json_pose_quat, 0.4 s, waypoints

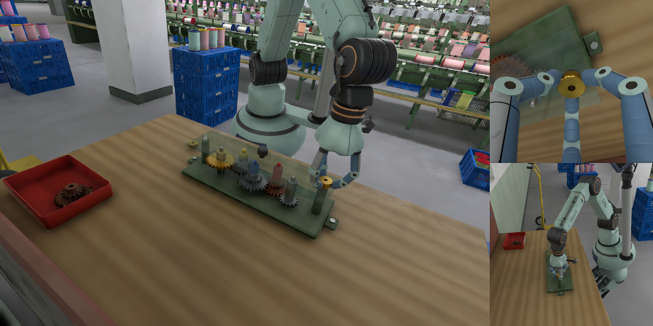R 349 374 113, 0 -1 -100, 81 59 0, 25, tips 0 -20 146, 18 10 145, -17 11 146. Base. Camera 841 449 446, -72 -42 -55, -54 84 8
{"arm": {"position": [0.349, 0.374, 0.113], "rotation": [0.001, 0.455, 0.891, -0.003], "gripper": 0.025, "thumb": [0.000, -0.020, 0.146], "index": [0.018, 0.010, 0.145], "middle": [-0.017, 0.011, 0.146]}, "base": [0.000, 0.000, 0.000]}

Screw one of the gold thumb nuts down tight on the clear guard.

{"arm": {"rotation": [0.001, 0.792, 0.610, -0.001], "gripper": 0.010, "thumb": [0.000, 0.001, 0.135], "index": [-0.006, -0.002, 0.131], "middle": [0.007, -0.006, 0.130]}}
